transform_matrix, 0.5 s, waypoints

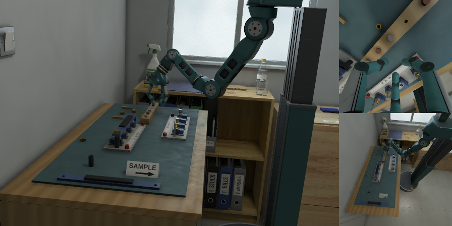R 519 -149 954, -3 0 -100, -96 -27 2, 35, tips 0 -26 153, 22 13 153, -23 13 152. Base. Camera 275 1634 1409, 10 -96 -27, -99 -12 5
matrix: 0.270 -0.962 -0.026 0.519 -0.963 -0.270 0.004 -0.149 -0.010 0.024 -1.000 0.954; gripper: 0.035; thumb: 0.000 -0.026 0.153; index: 0.022 0.013 0.153; middle: -0.023 0.013 0.152
base: 0.000 0.000 0.000

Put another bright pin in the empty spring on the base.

matrix: 0.395 -0.919 -0.001 0.569 -0.919 -0.395 0.001 -0.184 -0.001 0.001 -1.000 0.938; gripper: 0.036; thumb: 0.000 -0.026 0.152; middle: -0.022 0.013 0.152
